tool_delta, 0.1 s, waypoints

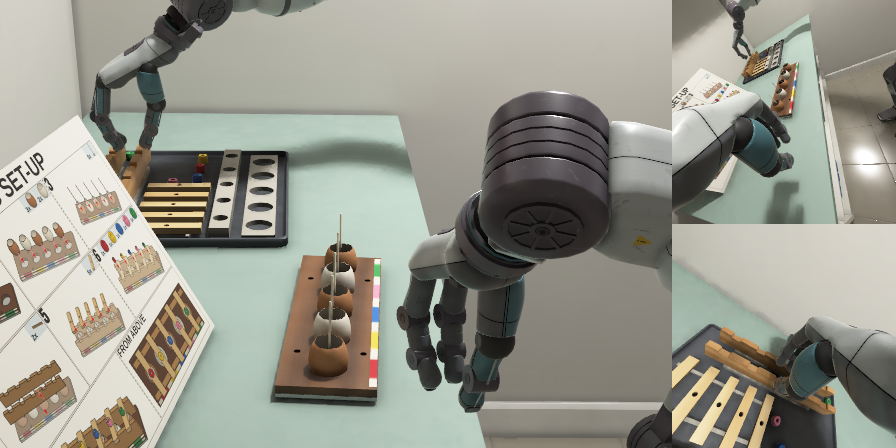R -323 448 1441, 0 100 0, -100 0 -3, 21, tips 22 37 154, 34 79 155, 9 79 154. L 110 417 678, 0 100 0, 41 0 -91, 20, tips 21 -38 153, 30 -78 155, 6 -78 154. Base. Camera 559, 1 38 92, 100 -2 0

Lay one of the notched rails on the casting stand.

R465538509499500502499t500500500i500500500m500501500 L500500500500500500501t500500500i500500500m500500500 B500500500
